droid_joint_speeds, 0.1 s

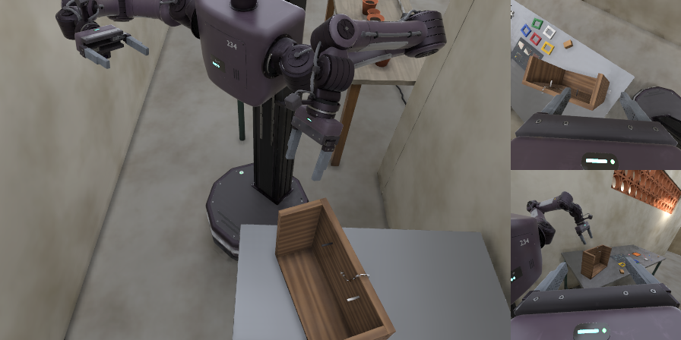R joints 46 72 -22 123 -31 52 -106, 388 -89 1278, -9 99 -7, 96 11 24, 110. L joints 66 137 -23 143 -76 33 -81, 291 410 1178, 48 12 -87, -29 -92 -28, 93. Torso joints 722. Camera 743 684 1825, -45 -42 -79, -68 73 -1

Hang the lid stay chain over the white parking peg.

[0.01, -0.01, -0.01, -0.01, -0.01, 0.00, 0.00, 0.00, -0.26, -0.07, 0.03, -0.02, -0.03, -0.45, 0.63, 0.20, 0.000]
